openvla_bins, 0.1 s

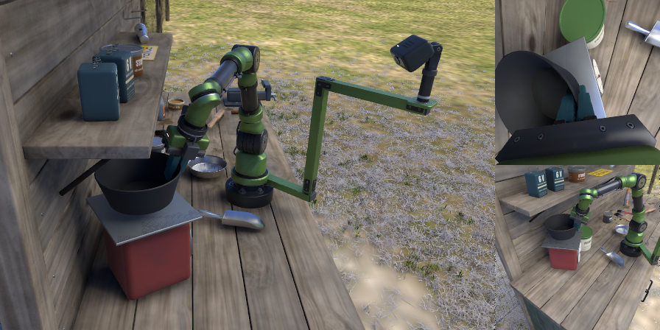R -183 20 1051, -41 77 49, 83 10 55, 9. Camera 774, 5 -89 -44

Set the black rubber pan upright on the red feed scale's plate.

128 132 131 128 128 128 1
